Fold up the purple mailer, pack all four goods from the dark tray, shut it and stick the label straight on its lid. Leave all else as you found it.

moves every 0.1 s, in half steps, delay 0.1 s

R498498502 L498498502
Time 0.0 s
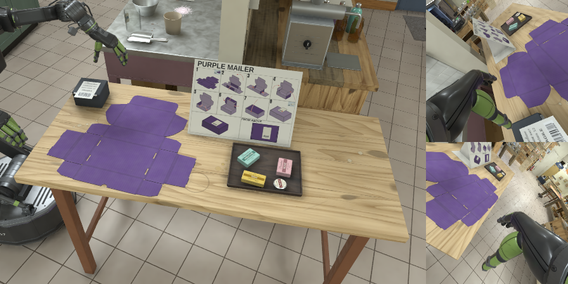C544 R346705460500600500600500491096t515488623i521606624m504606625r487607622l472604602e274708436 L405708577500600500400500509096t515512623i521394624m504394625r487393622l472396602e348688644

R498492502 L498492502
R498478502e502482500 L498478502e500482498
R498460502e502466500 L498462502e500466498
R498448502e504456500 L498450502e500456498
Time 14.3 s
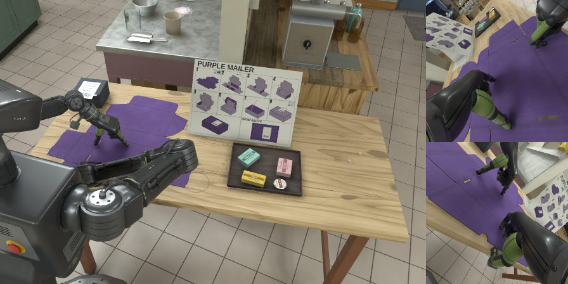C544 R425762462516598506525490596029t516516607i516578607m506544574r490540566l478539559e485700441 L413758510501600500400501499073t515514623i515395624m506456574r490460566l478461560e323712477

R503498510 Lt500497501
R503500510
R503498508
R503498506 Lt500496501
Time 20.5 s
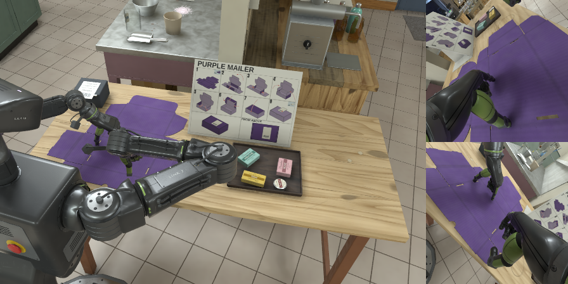C544 R437738461512599498504502600029t516516607i516578607m506544574r490540566l478539559e503685430 L413758510500600500400500499070t515510623i515394623m506456574r490460566l478461560e323711477

R439600496517530494500e400586579
R461594496512518497500
R482570498506510499500
R496542496
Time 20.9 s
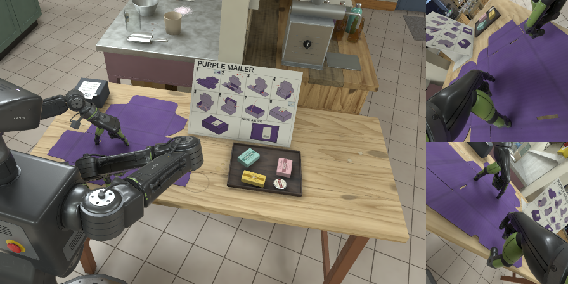C544 R426758461516598507523490597029t516516607i516578607m506544574r490540566l478539559e486701440 L413758510500600500400500499070t515510623i515394623m506456574r490460566l478461560e323711477

R502518498500500500500 Li500503501
Li500504501
Li500506502
Lt501498500i500508502
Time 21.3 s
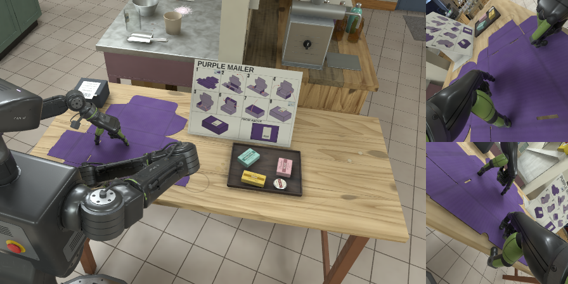C544 R426762461516598507524489597029t516516607i516578607m506544574r490540566l478539559e486702440 L413758510500600500400500499070t515510623i515394623m506456574r490460566l478461560e323711477

Li500509503
Rt500499500 Li500511503
Lt501497501i501512503
Li501514503
hold
Li501513503
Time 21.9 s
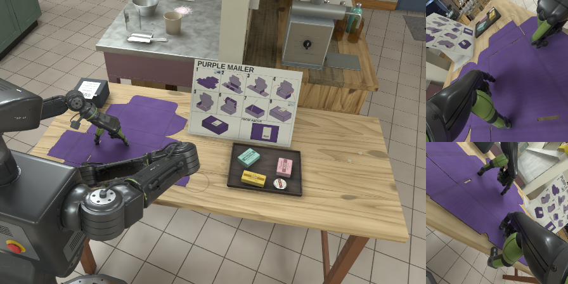C544 R426762461516599507524489597029t516516607i516578607m506544574r490540566l478539559e486702440 L413758510501600500400501499070t515511623i515397624m506456574r490460566l478461560e323711477

hold
Li501512503
hold
R502502500
R503502506
R505500512 Lt501497500
R505500513t500499500
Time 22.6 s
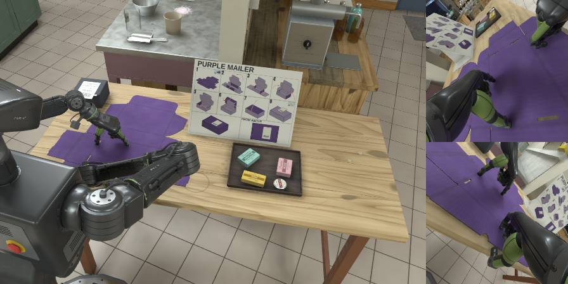C544 R426762462516599507524490597029t516516607i516578607m506544574r490540566l478539559e487702440 L413758510501600500400501499070t515511623i515397624m506456574r490460566l478461560e323711477

R505500512
R503500508 Li501512503
R503498506
R503494506t500501500 Lt502497501
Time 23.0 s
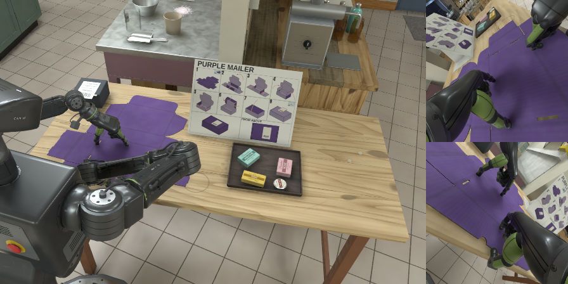C544 R426761464516599506523490597031t516514607i516578607m506544574r490540566l478539559e487701439 L413758510501600500400501499070t515511622i515396624m506456574r490460566l478461560e323711477

R502490504
R502484504t500503499
R502478504e502482504
R503472508 Li502511503
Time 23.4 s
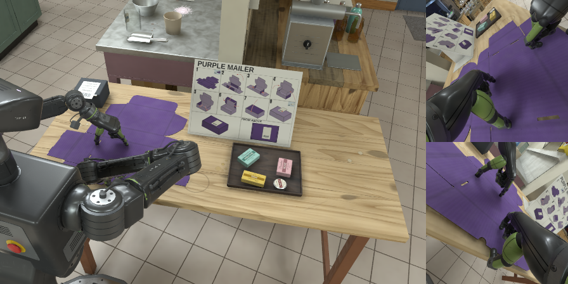C544 R427759464516598507524490597031t516514608i516578607m506544574r490540566l478539559e488699440 L413758510501600500400501499069t515511622i515398624m506456574r490460566l478461560e322712477

R503466512t499503498
R504462516t500504498
R504460522t500504498
R505460528
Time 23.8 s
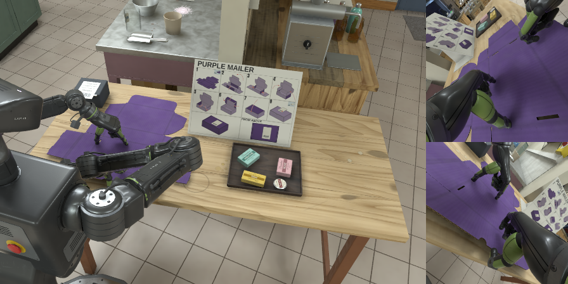C544 R428753466516599506523490597031t515514608i516578607m506544574r490540566l478539559e489695440 L413757511500600501400501498068t515511623i515399625m506456574r490460566l478461560e323711477

R506462534t501504497
R508466537t501505497
R508470539e508472499
R508476541e504476500
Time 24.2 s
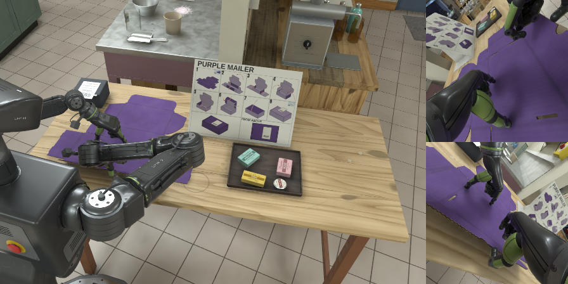C544 R429746473516599507523490597028t515517607i516578607m506544574r490540566l478539559e491690440 L413758511501600501400501498068t515510623i514399625m506456574r490460566l478461560e322711477

R509484543t502502498e504482500 Li503510502
R511494543
R512504541t502500499
R516510539t502498499
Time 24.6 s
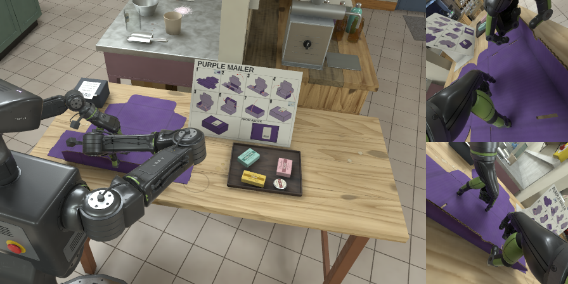C544 R431745481516599507523490597026t516519606i516578607m506544574r490540566l478539559e491688439 L413758511501600501400501498068t515510623i515399625m506456574r490460566l478461560e322712477

R518516538t501498500 Li504510502
R520522538t500497500
R522528534500500498500
R514520523t499497500 Li503510503
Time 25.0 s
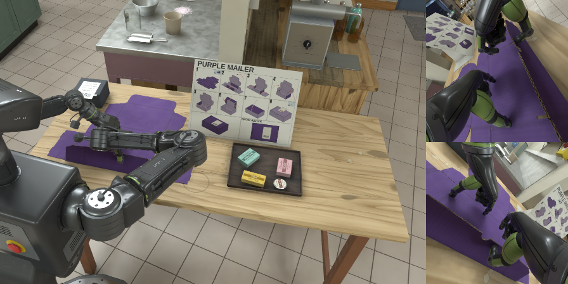C544 R434749489516599506524490597028t518517606i516578607m506544574r490540566l478539559e492690438 L413758511501600501400501498068t516510623i516398624m506456574r490460566l478461560e322712477

R507508507t498498500
hold
hold
R502480496
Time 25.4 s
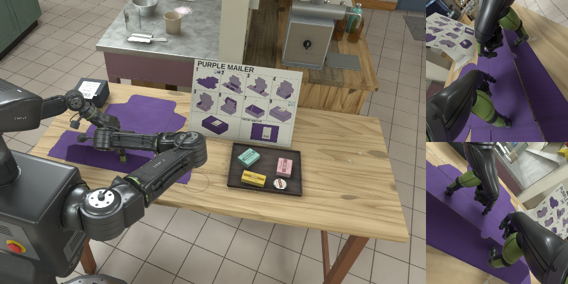C544 R435750490516598506523490597030t516516607i516578607m506544574r490540566l478539559e492691438 L413758511501600501400501498067t516510623i516399625m506456574r490460566l478461560e322712477

R503458488500498500500e512474495
R513436472496490502500t499500499e532452479
R529426455488478505500
R553438432479464508500 Lt501498500i502510502
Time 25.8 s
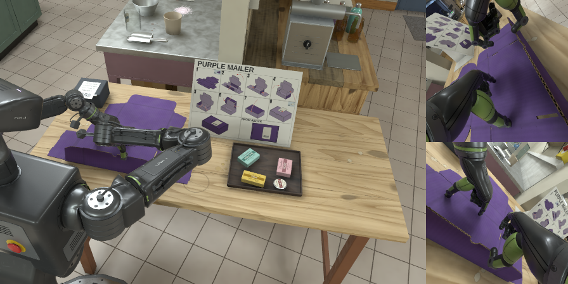C544 R438739485514599504516494599029t515516607i516578607m506544574r490540566l478539559e499682433 L413758511501600501400501498067t516510623i516399625m506456574r490460566l478461560e322712477

R572458416471450511500
R581486409467444512500t501500500
R575510416469444513500
R557536434477456510500
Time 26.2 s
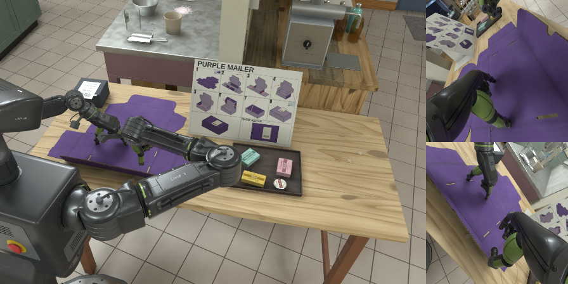C544 R454736467509599487478515596029t516516607i516578607m506544574r490540566l478539559e518679407 L413758511501600501400502498068t515510622i515399625m506456574r490460566l478461560e322712477

R538550456485472508500
R518546478490486503500
R505530493
R498514498
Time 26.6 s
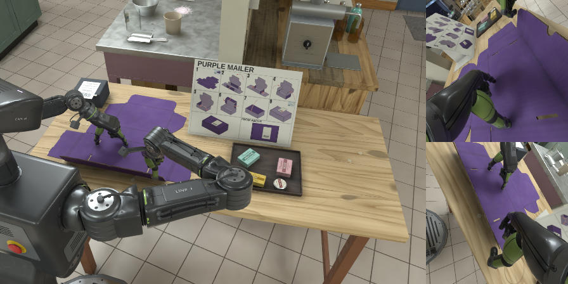C544 R459745461508598481465521591029t516516607i516578607m506544574r490540566l478539559e521683398 L413758511502600501400502498068t515510622i515399625m506456574r490460566l478461560e322712477

R498502498500500500500
hold
R500498498
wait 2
R503522510500496500500
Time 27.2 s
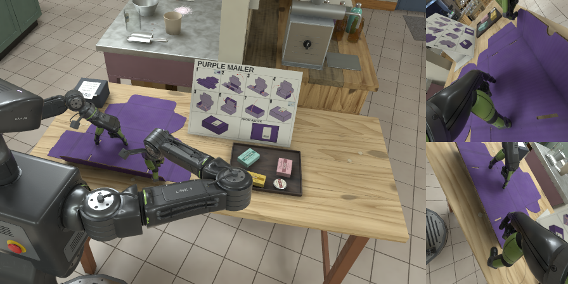C544 R459745461508598481465521591029t516516607i516578607m506544574r490540566l478539559e521683398 L413758511502600501400502498068t515510622i515399625m506456574r490460566l478461560e322712477

R508544517500494500500e495512513
R508550517e495514513
R506540515e495512513
R504518522502498500500
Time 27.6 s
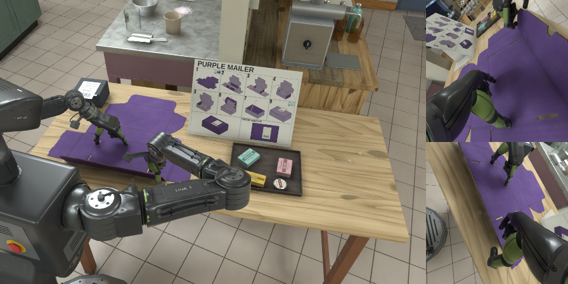C544 R460754464508598480462521590029t516516607i516578607m506544574r490540566l478539559e520686401 L413758511502600501400502498068t515510622i515399625m506456574r490460566l478461560e322711477

R505498532502496500500
R504484542500490500500
R503480548500484500500
R498484557500480500500
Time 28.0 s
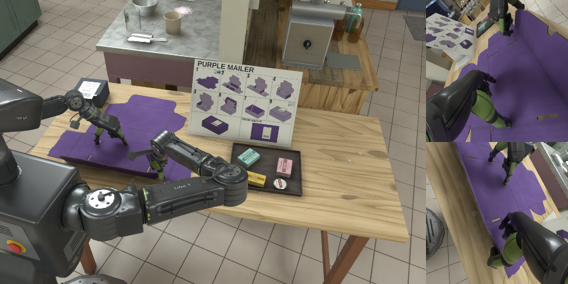C544 R462754471509598481457521588029t517516607i516578607m506544574r490540566l478539559e518686406 L413758511502600501400502498068t515511622i515399625m506456574r490460566l478461560e322712477

R491490563500478500500
R478498561500476500500t499501500
R469504552502474500500
R460502536502476498500
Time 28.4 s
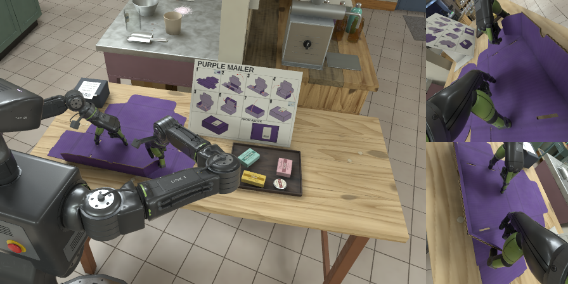C544 R459753484512598483443521579029t516516607i516578607m506544574r490540566l478539559e512687417 L413758511502600501400502498068t515511622i515399625m506456574r490460566l478461560e322712477

R450498525500478498500
R447498512493484493500e463494550
R448500502489492489500e461486550
R446498488489494487500t500500499
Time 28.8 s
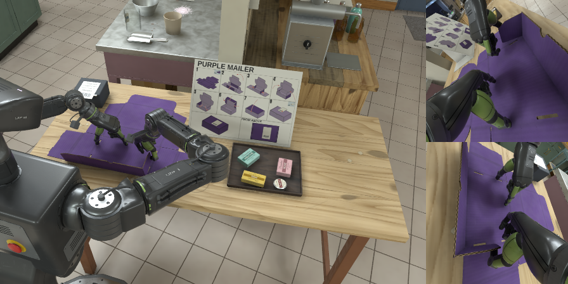C544 R449753489518597482433526570029t516516607i516578607m506544574r490540566l478539559e504685428 L413758511502600501400502498068t515510622i515399625m506456574r490460566l478461560e322711477

R447500475489494487500
R454500469489494489500
R462506464489496489500
R470510461491496489500
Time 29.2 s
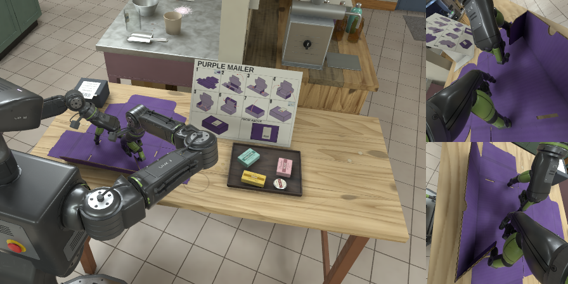C544 R439753483527593474433537564028t515517607i516578607m506544574r490540566l478539559e498684434 L413758511502600501400502498068t516510622i516399625m506456574r490460566l478461560e322711477

R478510464491496491500
R488506477t501499500 Lt502498500i502510502
hold
hold
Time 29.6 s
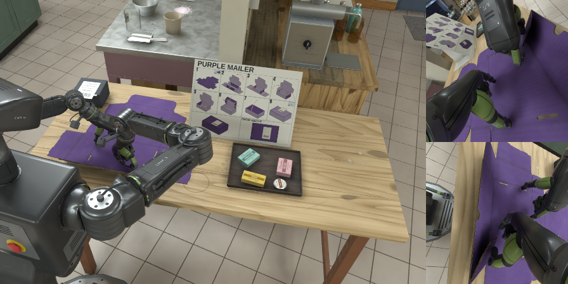C544 R435755478533590471433544560029t515517607i516578607m506544574r490540566l478539559e496684436 L413758511501600501400501498068t516510622i516399625m506456574r490460566l478461560e322711477

Rt501499500
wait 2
Rt500499500
R500500498
Lt503498501
Li501510503
hold
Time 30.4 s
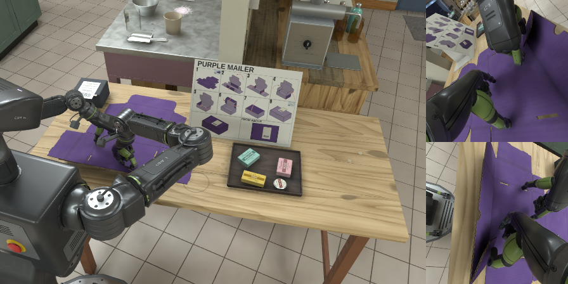C544 R435755478532590470433544560030t516516607i516578607m506544574r490540566l478539559e496684436 L413758511502600501400502499068t516511622i516399625m506456574r490460566l478461560e322712477

R500498498
R500488498
R500470500 Lt503498500i502508501
R507444505e506468495 Le504504500
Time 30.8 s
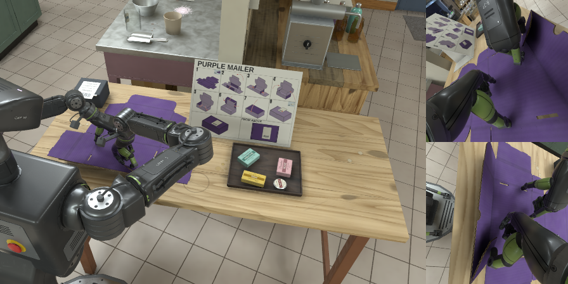C544 R435753478532590471433544560030t516516607i516578607m506544574r490540566l478539559e496683436 L413758511501600501400501499068t516510623i515400625m506456574r490460566l478461560e322711477

R516420516502498504500e509458491 Li502507501
R536416532507494511500e526468475
R562430552512490519500 Li502509502
R586454567517486524500t500501500 Li502510503
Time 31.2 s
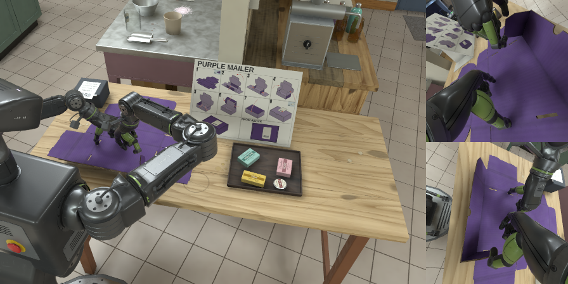C544 R442736485526594477428535560030t516516607i516578607m506544574r490540566l478539559e501677431 L413758511501600501400501499068t516510622i515398624m506456574r490460566l478461560e322711477

R601476578519484528500
R603498580521482530500
R599526576521482530500
R588554569521484526500
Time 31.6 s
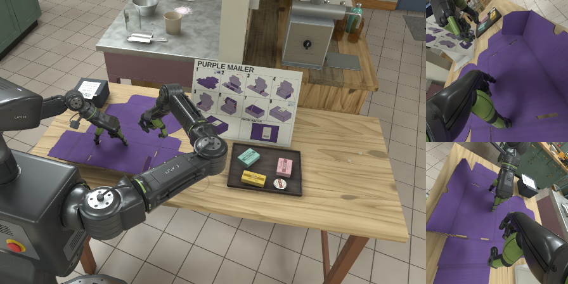C544 R463736503506600493416509553029t516516607i516578607m506544574r490540566l478539559e506686426 L413758511502600501400502499068t516510622i515399625m506456574r490460566l478461560e322711477

R575578560516488520500
R562590550514490517500
R544590536511492513500
R528578521509494507500
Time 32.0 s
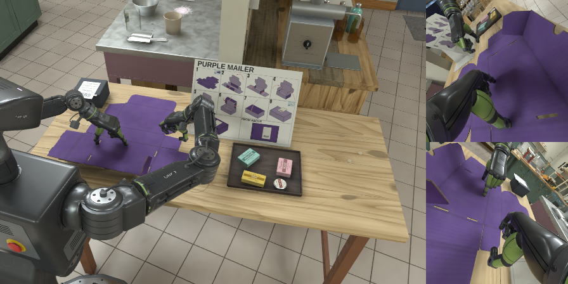C544 R476754514492600503412491547029t516516607i516578607m506544574r490540566l478539559e498699431 L413758511502600501400502499068t516511622i515399625m506456574r490460566l478461560e322711477

R511554509
R500528502
R498510500
Rt500499500
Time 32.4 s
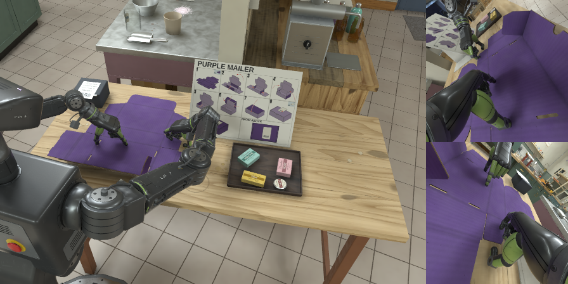C544 R478761516491599505412489546028t516517607i516578607m506544574r490540566l478539559e494703434 L413758511502600501400502499068t516510622i515399625m506456574r490460566l478461560e322711477

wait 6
Rt499498500
hold
hold
Li502509502
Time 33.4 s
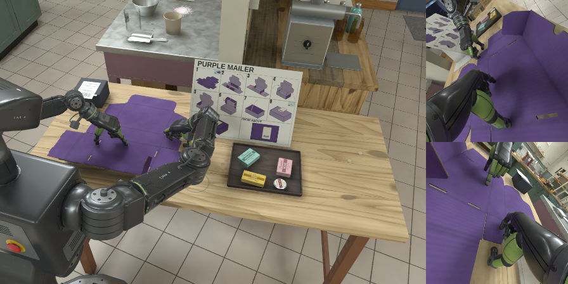C544 R478761516491600505412490546029t516516607i516578607m506544574r490540566l478539559e494703434 L413758511502600501400502499068t516510622i515399625m506456574r490460566l478461560e322711477

hold
hold
hold
hold
hold
Rt499498500 Li502510502
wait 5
R494504497e506496497
R485500496
R482498498t499500500
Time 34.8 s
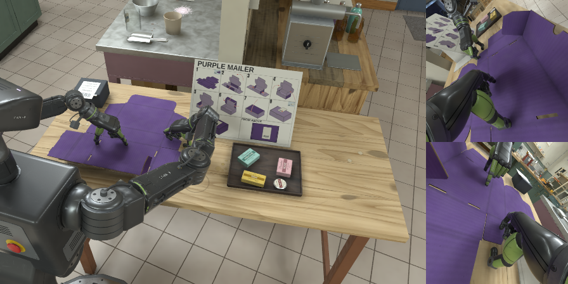C544 R477761516492600505412490546030t515515607i516578607m506544574r490540566l478539559e495702433 L413758511502600501400502499068t516511622i515399625m506456574r490460566l478461560e322712477

R480498500
R484498500
R490498499
R496494498500500502500t501501500
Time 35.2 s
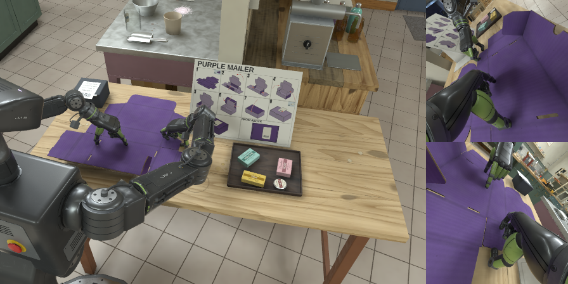C544 R474761516491600505412490546030t514515607i516578607m506544574r490540566l478539559e495702433 L413758511502600501400502499068t516511622i515399625m506456574r490460566l478461560e322712477

R496488498
R496482498t502501500
R494478501
R492472501t503502499
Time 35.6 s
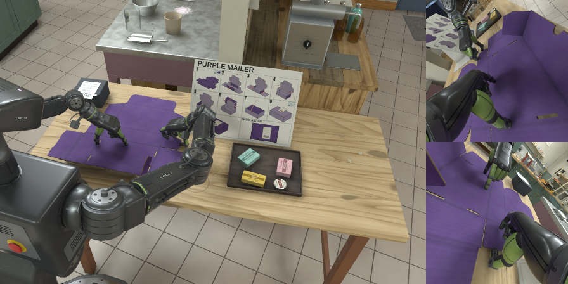C544 R474759516491599505412489545030t515515608i516578607m506544574r490540566l478539559e496701433 L413758511502600501400502499068t516511622i515399625m506456574r490460566l478461560e322712477

R488466501
R484464502
R478464502
R472464505t502502499
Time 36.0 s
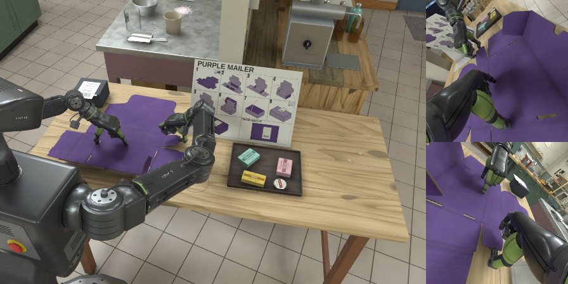C544 R472753516491599505412489545030t515515607i516578607m506544574r490540566l478539559e497698433 L413758511502600501400502499068t516511622i515399625m506456574r490460566l478461560e322712477

R466464506
R462470506t502502499
R460476506
R456482507
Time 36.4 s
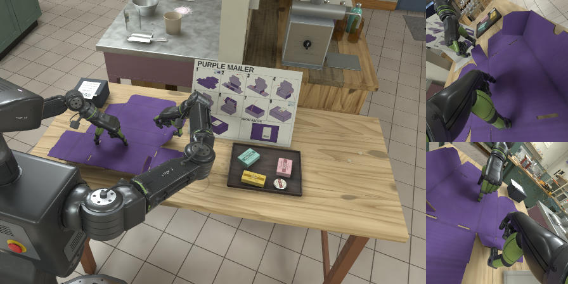C544 R466746518491599505412489545028t516517607i516578607m506544574r490540566l478539559e497696434 L413758511502600501400502499068t516511622i515399625m506456574r490460566l478461560e322712477

R454488507e489490513
R456498507
R458508506t501499500
R458518506t501498500
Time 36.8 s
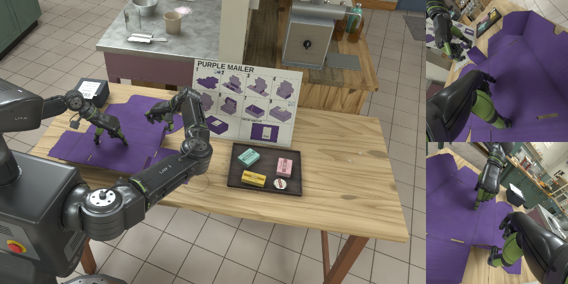C544 R458743520491599505412489545026t516519606i516578607m506544574r490540566l478539559e494694436 L413758511502600501400502499068t516511622i515399625m506456574r490460566l478461560e322712477

R458528506t501497501
R458538506t501495501
R460546506t500493501
R459538508t500496500
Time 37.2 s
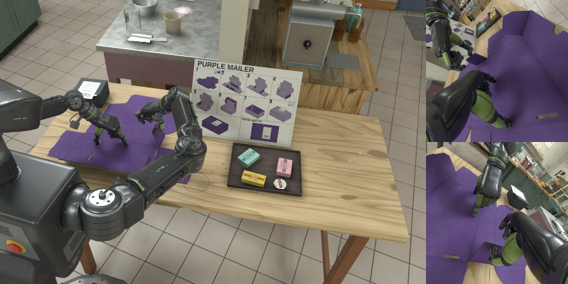C544 R449748521491599504411490545029t517516607i516578607m506544574r490540566l478539559e489697439 L413758511502600501400502499068t516511622i516399625m506456574r490460566l478461560e322712477

R460540506t499497500
R468540505502500500500t499498500
R478538502
R492522501
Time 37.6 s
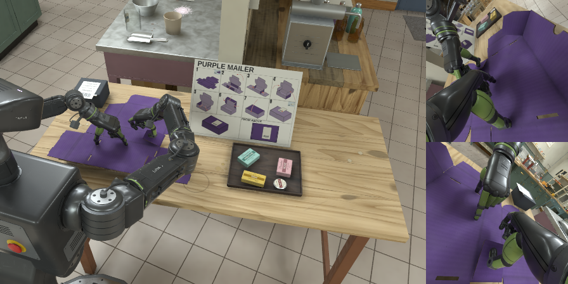C544 R441757523491599505412490545031t516514607i516578607m506544574r490540566l478539559e484702441 L413758511502600501400502499068t516511622i516399625m506456574r490460566l478461560e322712477

Rt500501499
hold
R498504498
Rt499501499
R498488498e502488502
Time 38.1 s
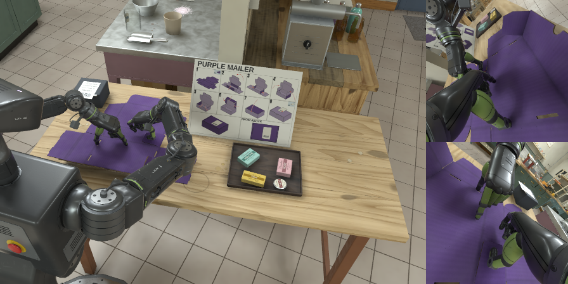C544 R441758523491599505412490546030t516515607i516578607m506544574r490540566l478539559e484702441 L413758511502600501400502499068t516511622i515399625m506456574r490460566l478461560e322712477

R498466500
R504430502
R512406495
R532406479500496500500
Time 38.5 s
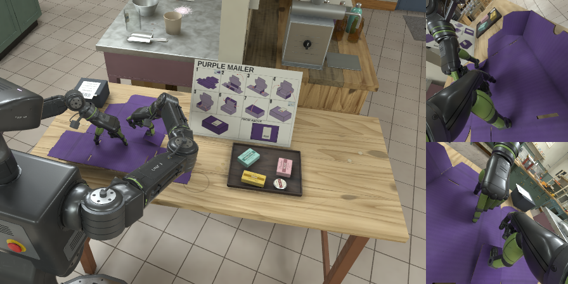C544 R441749523491599505411490545029t515516607i516578607m506544574r490540566l478539559e487696441 L413758511502600500400502499068t516511622i516399625m506456574r490460566l478461560e322711477

R552426458500492500500t501500500e551462470
R576452438498488500500
R592470422498486500500
R601486413498484502500
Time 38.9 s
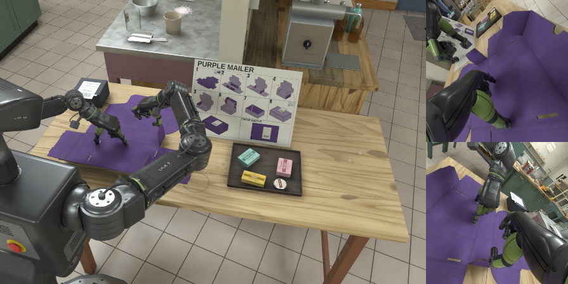C544 R454735513491599505409490539029t516516607i516578607m506544574r490540566l478539559e501690431 L413758511502600501400502499068t516511622i516399625m506456574r490460566l478461560e322712477

R599500413498484502500e559502427
R596524417498484500500e547508433 Li501510502
R588546422498486500500e537518436
R579568429498488500500e527528447
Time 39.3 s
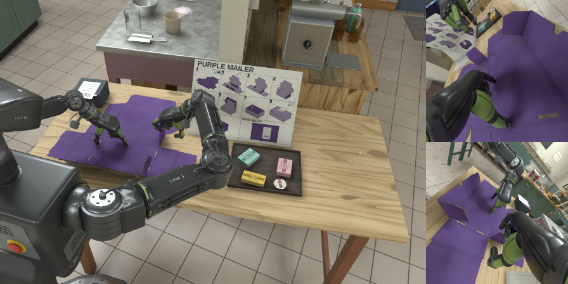C544 R475737496490599504405490529029t516516607i516578607m506544574r490540566l478539559e512692415 L413758511502600501400502499068t516511622i515399625m506456574r490460566l478461560e322712477

R572582436498488500500e517528456
R555586452498490500500
R537582466500494500500
R518560482
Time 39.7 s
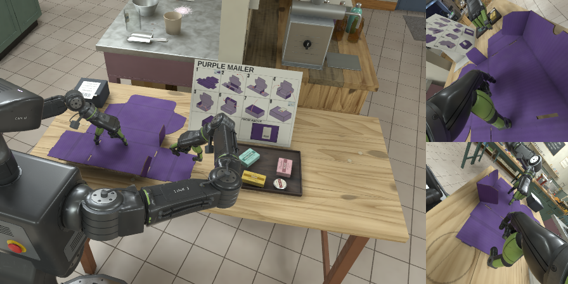C544 R489754484489599502403489522029t516516607i516578607m506544574r490540566l478539559e515699408 L413758511502600501400502499068t516511622i515400625m506456574r490460566l478461560e322712477

R505536493
R498516500
hold
Rt499500500
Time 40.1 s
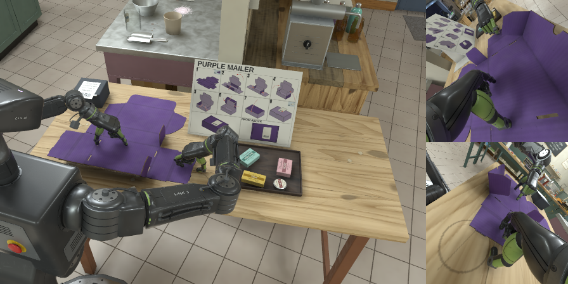C544 R491761482490599503403489521029t517516607i516578607m506544574r490540566l478539559e514701408 L413758511502600501400502499068t516511622i515399625m506456574r490460566l478461560e322712477

hold
Rt499499500
hold
hold
Li502509502
hold
hold
hold
hold
Rt498499500
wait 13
Li502509502
R494502501
R484498502
